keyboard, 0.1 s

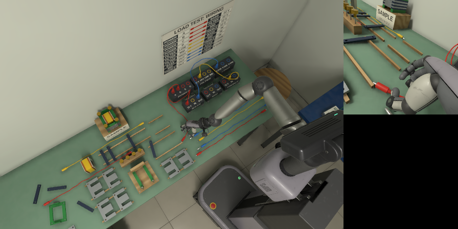R 94 1292 439, -32 84 -44, -82 -2 57, 11, tips 14 23 91, 14 56 92, 6 37 62, -8 34 55. Base. Camera 1329, 1 92 40, 100 -1 0

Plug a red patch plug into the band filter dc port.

> a3 f6 s4
